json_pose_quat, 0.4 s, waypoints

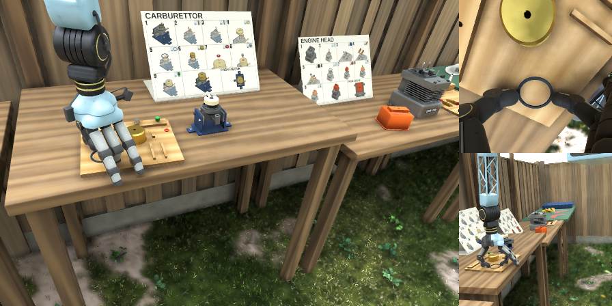R 659 -87 17, 1 0 -100, -86 -50 -1, 50, tips 0 -38 160, 30 114 165, 0 35 161, -30 114 165. Camera -36 -156 503, 76 -30 -58, -31 -95 9
{"arm": {"position": [0.659, -0.087, 0.017], "rotation": [0.005, -0.867, 0.498, -0.005], "gripper": 0.050, "thumb": [0.000, -0.038, 0.160], "index": [0.030, 0.114, 0.165], "middle": [0.000, 0.035, 0.161], "ring": [-0.030, 0.114, 0.165]}}

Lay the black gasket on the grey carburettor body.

{"arm": {"position": [0.659, -0.090, 0.026], "rotation": [0.000, -0.868, 0.496, -0.001], "gripper": 0.035, "thumb": [0.000, -0.034, 0.159], "index": [0.030, 0.102, 0.173], "middle": [0.000, 0.029, 0.159], "ring": [-0.030, 0.102, 0.173]}}
